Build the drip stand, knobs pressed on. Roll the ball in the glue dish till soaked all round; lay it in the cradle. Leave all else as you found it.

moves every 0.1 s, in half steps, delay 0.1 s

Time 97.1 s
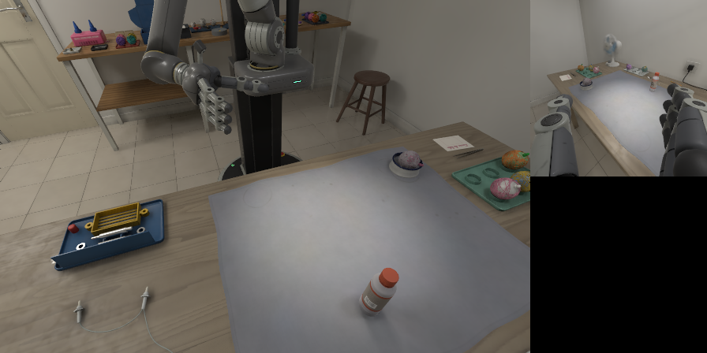C543 R485571397586520453451501413152t500408676i530590678m500590678r470590678e469475463

hold
R491502497502506501500
R475506494504516501500
R459510491506526502500
R449514487507532504500
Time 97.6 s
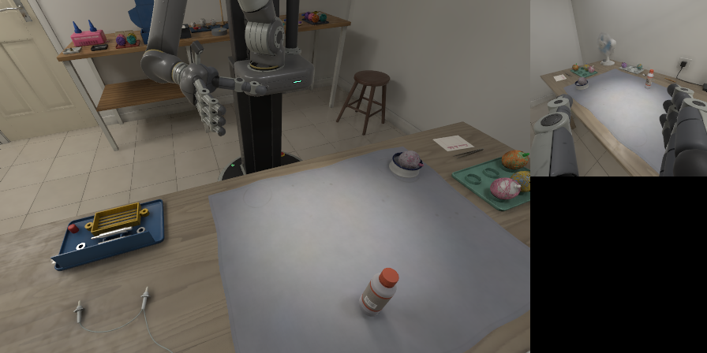C543 R479573395580522444442503419152t500408676i530590678m500590678r470590678e470475463

R447514487507534504500
R448514485509534503500
R446514484509536503500
R448514485509536505500
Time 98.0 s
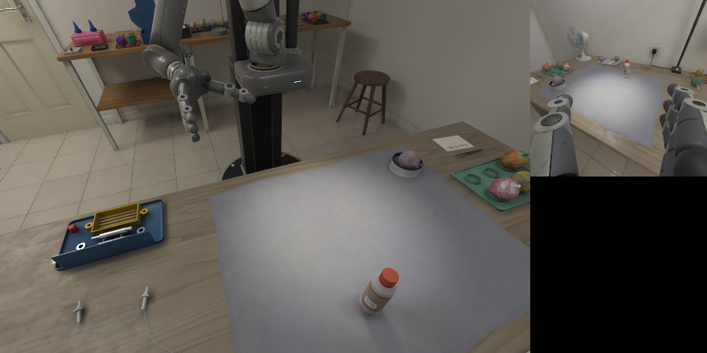C543 R467576392562528427423506437152t500408676i530590678m500590678r470590678e472473465

R447512487509534505500
R448512485507534504500
R449514483507536504500
R448514485509536505500
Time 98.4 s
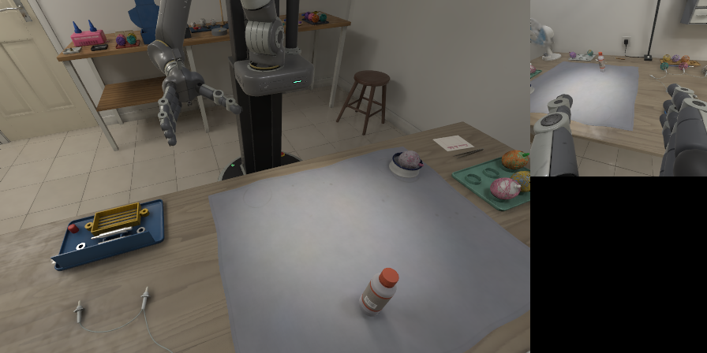C543 R455579388540534415409507459152t500408676i530590678m500590678r470590678e475472467

R448514485509536505500
R447514482509536505500
R449514483509534503500
R449512483509536505500
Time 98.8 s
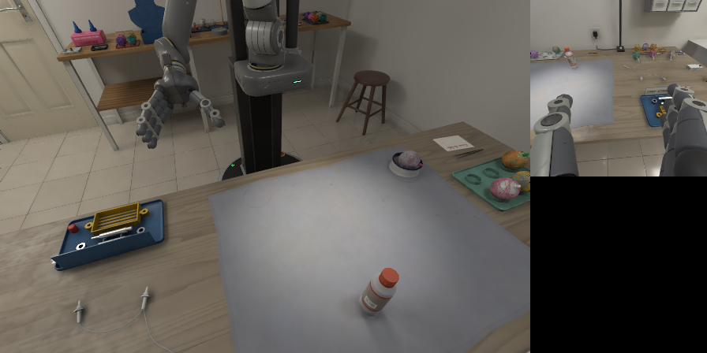C543 R442583384517541410401506485152t500408676i530590678m500590678r470590678e478470468

R449512483509536505500
R449514481509536505500
R447516481509536505500
R449514481509534505500
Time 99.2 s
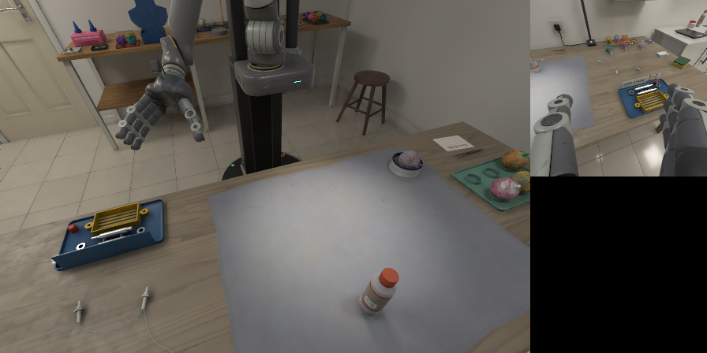C543 R430586380491546412401503512152t500408676i530590678m500590678r470590678e483470466

R455512483507532504500
R463510486505526504500
R478506491506516502500
R491502495504508501500
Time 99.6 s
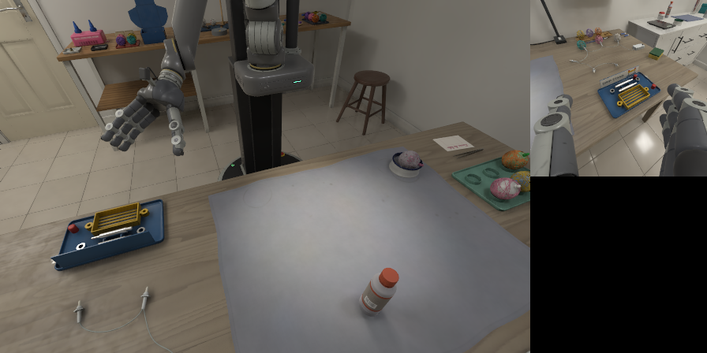C543 R421588378474550417405501530152t500408676i530590678m500590678r470590678e485471463

hold
hold
hold
B500500503
B500500509
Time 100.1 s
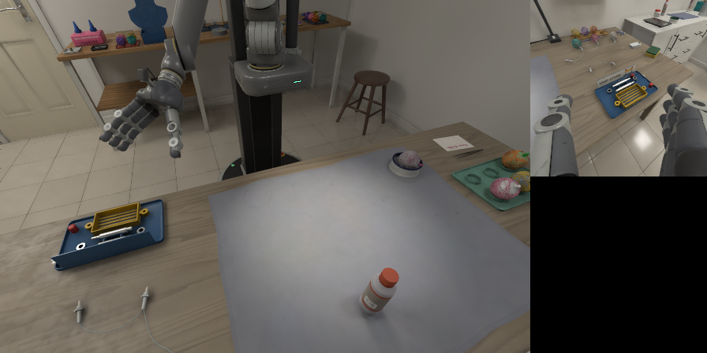C543 R421588377473550418405500531152t500408676i530590678m500590678r470590678e486471463

B501500516
B501500521
R503500499 B501500526
B501500532
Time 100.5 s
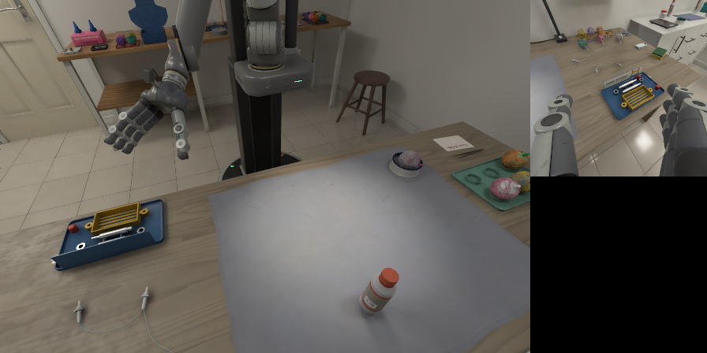C543 R429588373477550417403500526152t500408676i530590678m500590678r470590678e489471462

B501500538
B501500543
B501500548
B501500553
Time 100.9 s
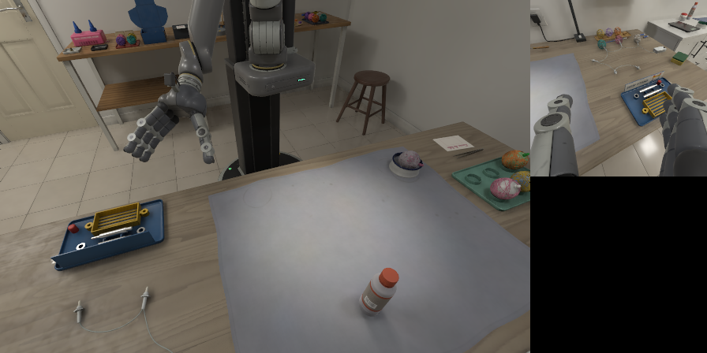C543 R447588366488550415401500514152t500408676i530590678m500590678r470590678e497471462

R502500501 B502500557
B502500561
B502500565
B502500569
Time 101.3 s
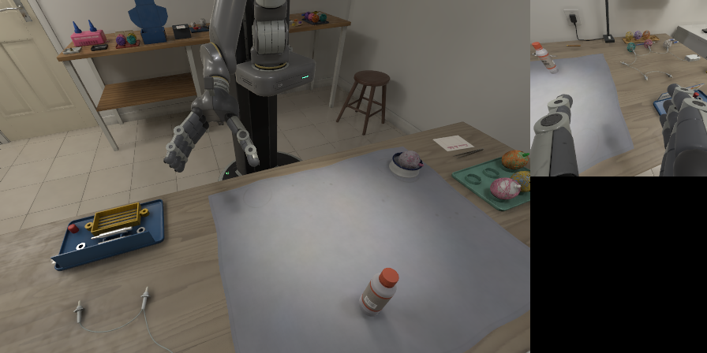C543 R475588359503550414400500496152t500408676i530590678m500590678r470590678e507471462

B502500572
R503500499 B502500574
B502500577
B502500580
